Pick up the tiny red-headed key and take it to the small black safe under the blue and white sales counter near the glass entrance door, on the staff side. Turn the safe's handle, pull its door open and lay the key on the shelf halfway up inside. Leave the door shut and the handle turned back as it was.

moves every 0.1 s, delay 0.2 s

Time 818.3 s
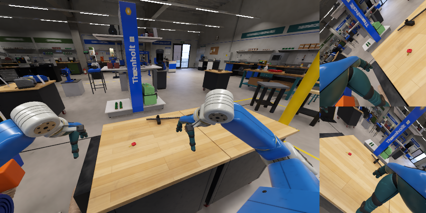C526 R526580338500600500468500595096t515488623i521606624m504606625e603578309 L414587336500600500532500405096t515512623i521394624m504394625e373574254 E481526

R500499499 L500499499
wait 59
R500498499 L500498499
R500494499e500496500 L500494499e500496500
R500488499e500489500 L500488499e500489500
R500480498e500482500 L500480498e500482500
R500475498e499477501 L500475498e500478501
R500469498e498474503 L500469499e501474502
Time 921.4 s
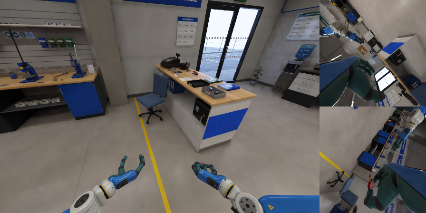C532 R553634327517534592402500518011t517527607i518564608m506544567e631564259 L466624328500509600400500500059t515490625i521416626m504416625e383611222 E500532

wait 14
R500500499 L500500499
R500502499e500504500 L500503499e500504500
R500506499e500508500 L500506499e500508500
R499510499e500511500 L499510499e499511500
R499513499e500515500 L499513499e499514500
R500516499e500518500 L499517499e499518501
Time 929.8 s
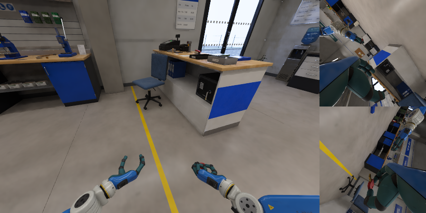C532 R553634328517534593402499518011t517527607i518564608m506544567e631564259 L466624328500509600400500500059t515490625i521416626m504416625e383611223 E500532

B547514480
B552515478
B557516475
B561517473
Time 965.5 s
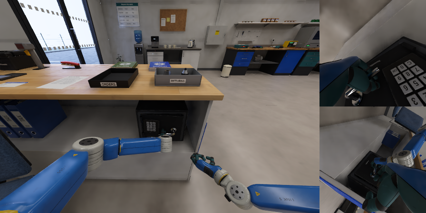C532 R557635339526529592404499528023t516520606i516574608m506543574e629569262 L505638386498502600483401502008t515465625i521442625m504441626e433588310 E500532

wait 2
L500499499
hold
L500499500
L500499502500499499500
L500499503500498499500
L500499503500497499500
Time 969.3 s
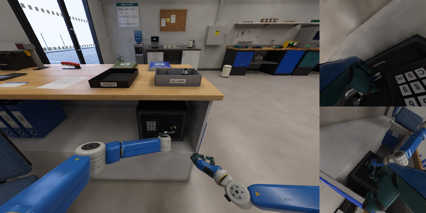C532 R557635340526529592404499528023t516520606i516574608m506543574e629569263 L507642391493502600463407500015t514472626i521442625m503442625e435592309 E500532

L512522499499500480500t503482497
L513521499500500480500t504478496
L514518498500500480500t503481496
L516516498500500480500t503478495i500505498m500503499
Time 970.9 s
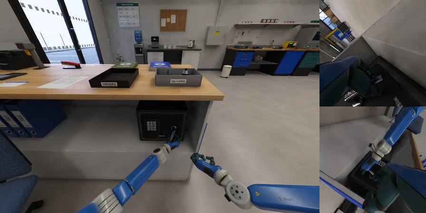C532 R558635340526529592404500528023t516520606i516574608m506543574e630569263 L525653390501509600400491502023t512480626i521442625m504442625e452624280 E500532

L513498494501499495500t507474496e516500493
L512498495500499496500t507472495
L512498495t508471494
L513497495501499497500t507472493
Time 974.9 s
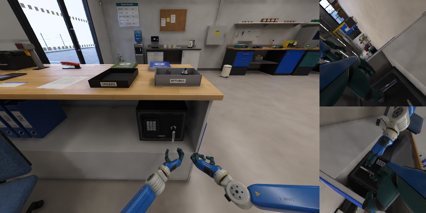C532 R557635340526529592404499528023t516520606i516574608m506543574e629569263 L519648353501509600400501501050t515486624i521421625m504420625e440637247 E500532

L494495488
L497497495
Le503500497
hold
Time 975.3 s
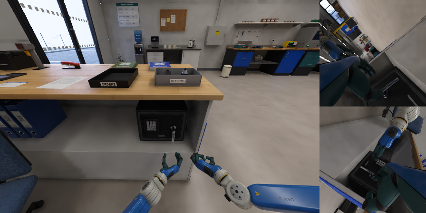C532 R557635340526529592404499528023t516520606i516574608m506543574e629569263 L515646345501508600400501501050t515486624i521421625m504420625e434637239 E500532

hold
hold
hold
hold
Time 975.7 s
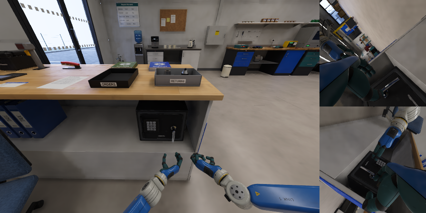C532 R557635340526529592404499528023t516520606i516574608m506543574e629569263 L515646345501508600400501501050t515486624i521421625m504420625e435638238 E500532

hold
hold
hold
hold
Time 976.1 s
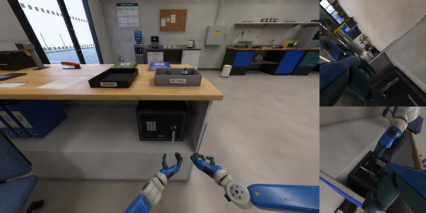C532 R557635340526529592404499528023t516520606i516574608m506543574e629569263 L515646345501508600400501501050t515486624i521421625m504420625e435638238 E500532

hold
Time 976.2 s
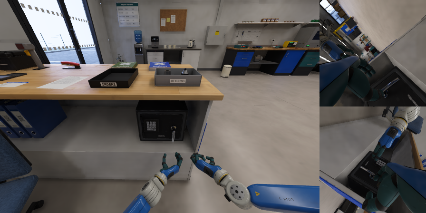C532 R557635340526529592404499528023t516520606i516574608m506543574e629569263 L515646345501508600400501501050t515486624i521421625m504420625e435638238 E500532

hold
hold
hold
hold
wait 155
done
